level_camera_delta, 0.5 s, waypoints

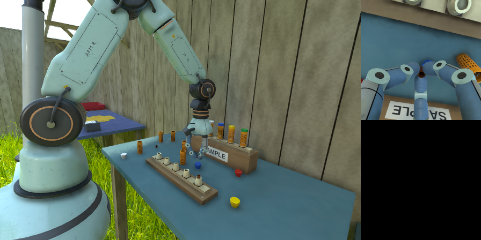R 78 273 594, 0 100 0, -39 0 92, 7, tips 0 -10 147, 10 6 146, -10 6 146. Base. Camera 346, 1 22 97, 100 -2 0

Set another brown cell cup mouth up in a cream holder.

R455493424499521501493t500504498i493496497m505497497 B500500500
